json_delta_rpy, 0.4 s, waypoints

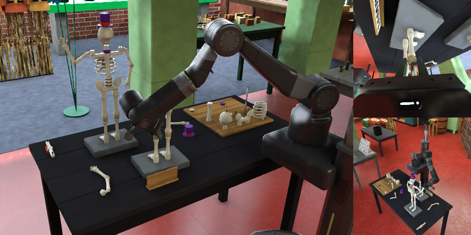R 392 474 152, 24 -56 -80, 91 41 -1, 26. Base. Camera -631 1096 814, 74 -52 -44, -56 -83 3

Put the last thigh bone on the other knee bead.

{"arm": {"position": {"x": -2.7, "y": 7.4, "z": 10.4}, "rotation": {"roll": 0.1, "pitch": -0.1, "yaw": 0.0}, "grip": 0.34}, "base": {"forward": 0.0, "left": 0.2, "turn_left": 0.0}}
